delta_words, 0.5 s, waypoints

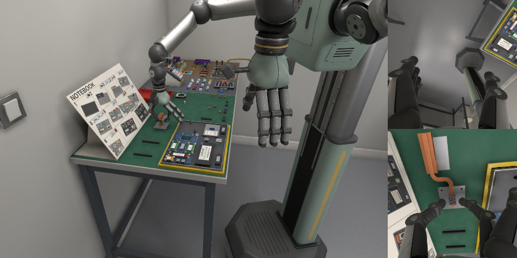R -155 575 1038, 0 100 0, 98 0 -20, 26, tips 0 -23 145, 23 102 129, 0 21 147, -23 103 129. L 143 261 467, 0 100 0, -17 0 98, 126, tips 0 76 145, 23 -74 147, 0 -74 147, -23 -74 147. Base. Camera 620, 0 52 85, 100 0 0

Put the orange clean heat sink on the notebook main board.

R right 1 down 18 tipaway 0t500500500i500500500m500500500r500500500 L right 0 B500500500
